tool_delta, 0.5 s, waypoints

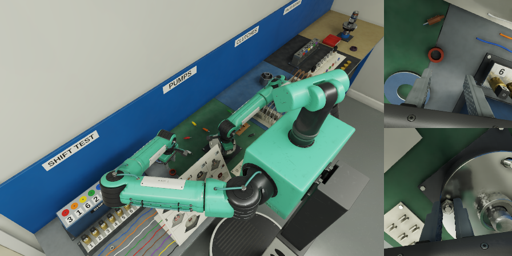R 158 1196 810, 0 100 0, -30 0 95, 16. L -138 1114 688, 0 100 0, -56 -1 -83, 45. Base. Camera 1273, -2 77 64, 100 2 0

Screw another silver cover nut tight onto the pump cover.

R501500500500500629484 L500500500 B500500500
